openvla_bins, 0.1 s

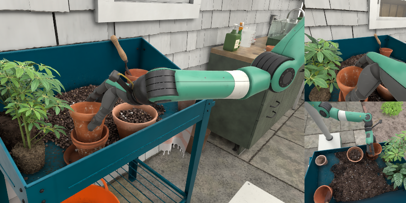R -178 33 713, -68 66 32, -20 -59 78, 99, tips 23 1 154, 32 126 155, 4 115 155. Camera 1300, 9 -89 -44

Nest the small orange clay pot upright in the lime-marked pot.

128 130 128 134 128 129 182 128 128 128 128 128 128 128 128 128
